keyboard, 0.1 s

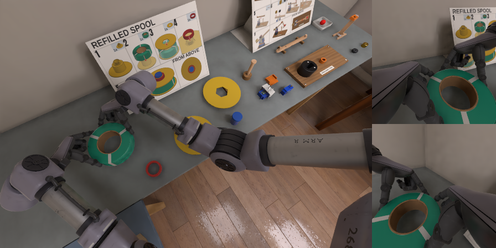R -272 568 233, -16 85 -50, -94 3 34, 77, tips 8 -19 120, 26 102 126, 5 43 69, -12 41 61, -27 38 55. L -330 567 159, 46 85 25, 52 -3 -85, 79, tips 8 20 119, 26 -105 125, 5 -43 69, -11 -41 61, -27 -38 55. Base. Camera 646, -1 92 40, 100 1 0

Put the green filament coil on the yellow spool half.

R> r12 q1 x15 L> r12 s1 q1 x15
